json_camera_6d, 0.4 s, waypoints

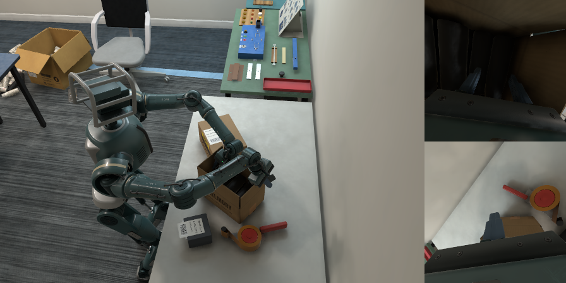R 241 183 1473, 44 59 67, -58 76 -29, 0. L 38 148 1703, -30 58 75, -71 -67 23, 62. Base. Camera 1496, -4 -68 -73
{"right": {"position": [0.241, 0.183, 1.473], "rotation": [0.684, 0.260, -0.682, -0.579, 0.762, -0.291], "gripper": 0.000}, "left": {"position": [0.038, 0.148, 1.703], "rotation": [-0.639, 0.462, -0.615, -0.707, -0.668, 0.232], "gripper": 0.062}, "base": [0.000, 0.000, 0.000]}

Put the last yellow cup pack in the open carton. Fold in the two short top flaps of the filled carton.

{"right": {"position": [0.241, 0.183, 1.473], "rotation": [0.684, 0.260, -0.682, -0.579, 0.762, -0.291], "gripper": 0.001}, "left": {"position": [0.042, 0.093, 1.624], "rotation": [-0.667, 0.521, -0.532, -0.706, -0.670, 0.230], "gripper": 0.070}, "base": [0.000, 0.000, 0.000]}
